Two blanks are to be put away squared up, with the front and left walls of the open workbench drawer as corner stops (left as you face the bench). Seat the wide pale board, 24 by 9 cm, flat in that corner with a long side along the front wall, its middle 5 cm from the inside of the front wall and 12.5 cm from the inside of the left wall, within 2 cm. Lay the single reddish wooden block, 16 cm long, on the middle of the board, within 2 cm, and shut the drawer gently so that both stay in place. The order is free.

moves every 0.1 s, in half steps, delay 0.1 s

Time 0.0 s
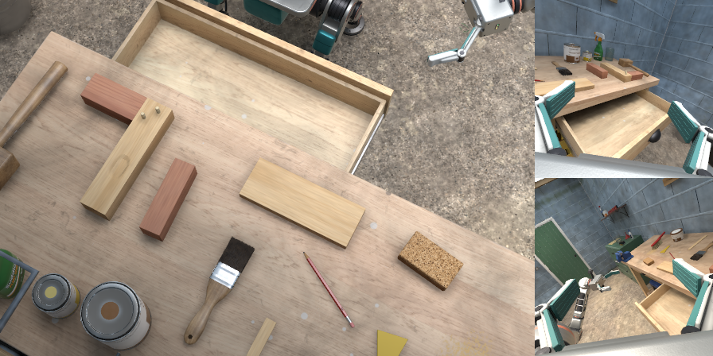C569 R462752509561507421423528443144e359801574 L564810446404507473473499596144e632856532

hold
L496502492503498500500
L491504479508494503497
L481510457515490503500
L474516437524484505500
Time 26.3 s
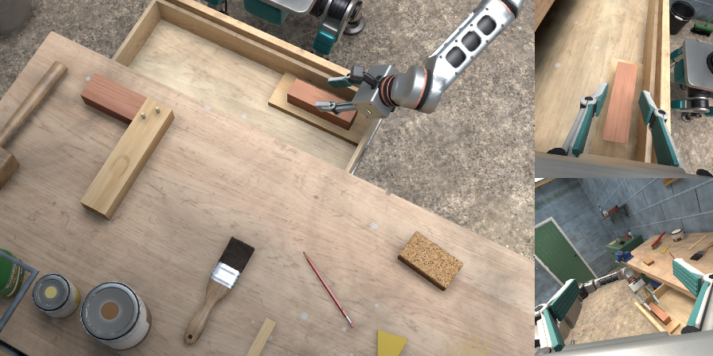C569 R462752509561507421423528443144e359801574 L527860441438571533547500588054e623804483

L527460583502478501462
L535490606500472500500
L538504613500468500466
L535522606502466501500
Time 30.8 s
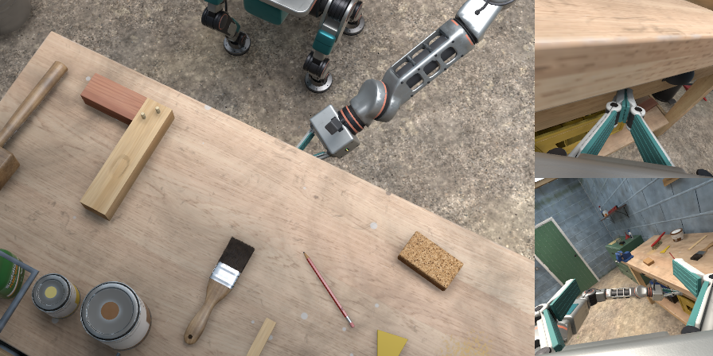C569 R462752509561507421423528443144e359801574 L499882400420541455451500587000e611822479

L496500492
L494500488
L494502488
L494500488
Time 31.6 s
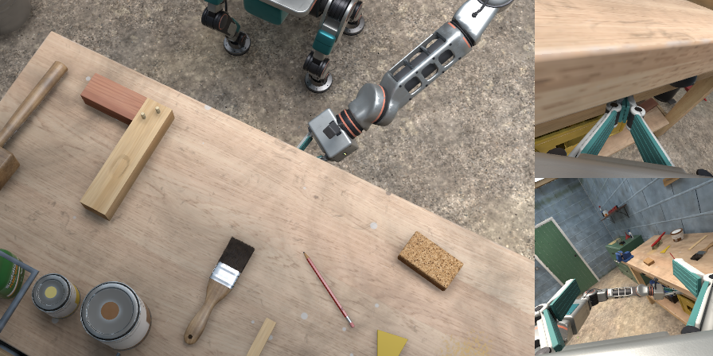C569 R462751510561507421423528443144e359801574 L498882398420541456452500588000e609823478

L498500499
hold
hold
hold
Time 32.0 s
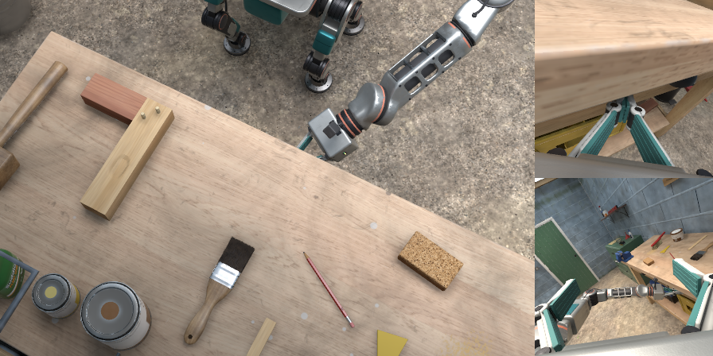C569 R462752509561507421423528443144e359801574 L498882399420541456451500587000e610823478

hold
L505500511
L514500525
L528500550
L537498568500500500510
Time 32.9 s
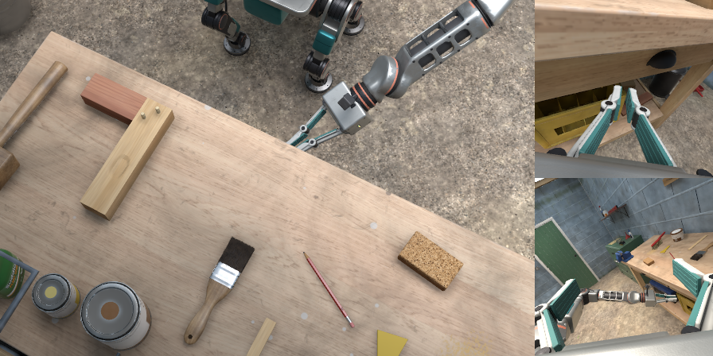C569 R462752509561507421423528443144e359801574 L508881418421543456452501588020e623813485

L520484544507514487540
L520486541508514486540
L520482541508514486540
L521482540508514486540
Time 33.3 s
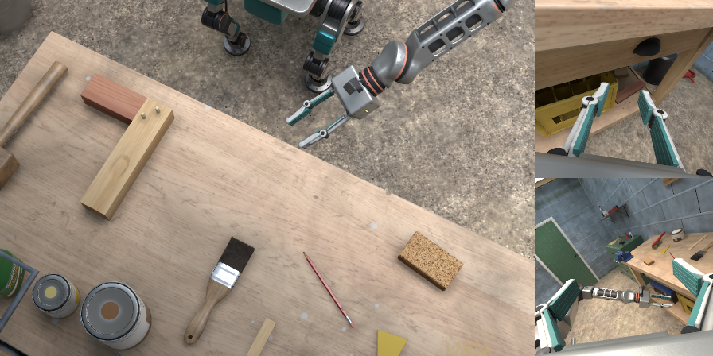C569 R462752509561507421423528443144e359801574 L512878426421550465459501591070e626801486

L520484537508514486540
L518486530507512487540
L514490522505508489539e504468505
Le502486504
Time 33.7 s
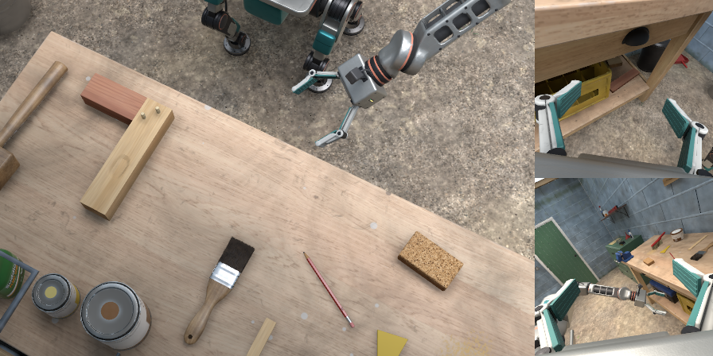C569 R462752509561507421423528443144e359801574 L515875432423558473466500594144e627793487

hold
hold
hold
L500500500
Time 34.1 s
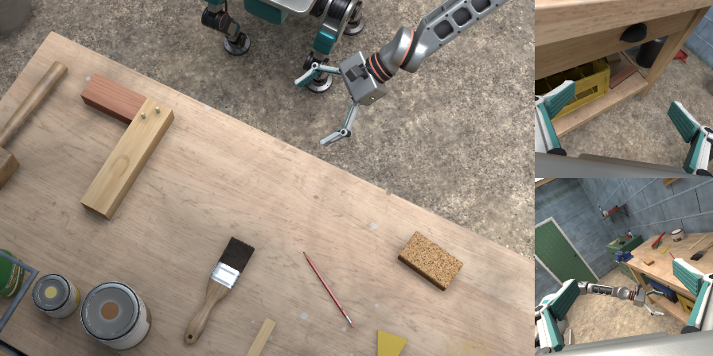C569 R462752509561507421423528443144e359801574 L515875432424559473467500594144e627792487

hold
hold
hold
hold
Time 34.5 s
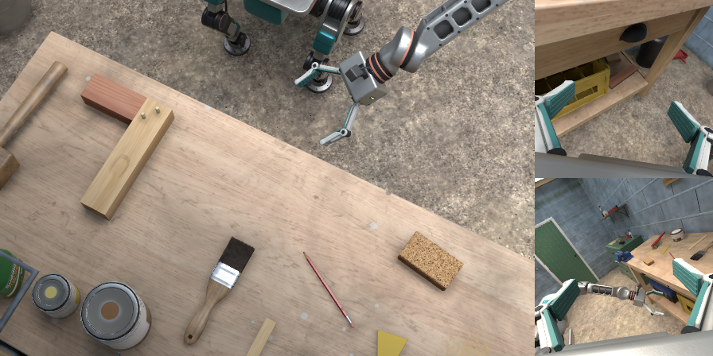C569 R462752509561507421423528443144e359801574 L516875432424559473467500594144e627792487

hold
hold
hold
hold
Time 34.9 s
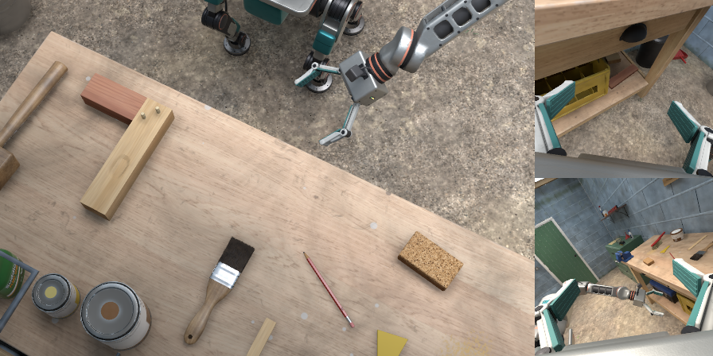C569 R462752509561507421423528443144e359801574 L515875432424559473467500594144e627792487

hold
hold
hold
hold
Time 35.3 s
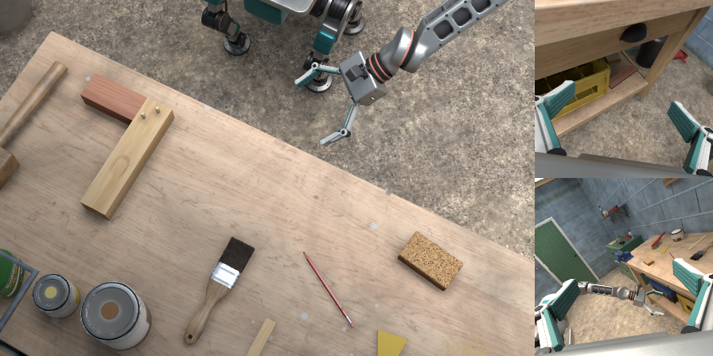C569 R462752509561507421423528443144e359801574 L515875432424559473467500594144e627792487

done
